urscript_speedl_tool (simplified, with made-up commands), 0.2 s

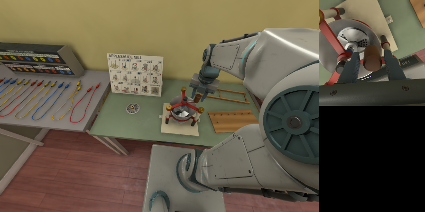R 198 419 357, 1 100 0, 89 -1 -46, 39. Base. Camera 651, 0 81 59, 100 0 0

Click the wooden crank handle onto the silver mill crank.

speedl(in_tool([0.000, 0.000, -0.040, 0.00, 0.00, 0.00]), a=5)
rq_move(164)
set_base([0.000, 0.000, 0.00])
